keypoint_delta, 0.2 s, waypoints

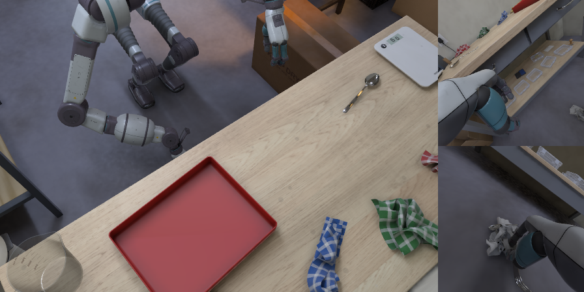R -146 1763 862, 1 100 0, 60 0 -80, 0, tips 25 56 150, 30 76 153, 5 57 153. L 192 1044 993, 0 100 0, -36 0 93, 50, tips 22 -23 153, 30 -93 154, 6 -93 155. Base. Camera 1790, 0 87 50, 100 0 0

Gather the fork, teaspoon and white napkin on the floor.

R500503500499501501499501501t500521490i499486495m501494497 L500500500499500504501500495t500500501i500500500m500499500 B500500500
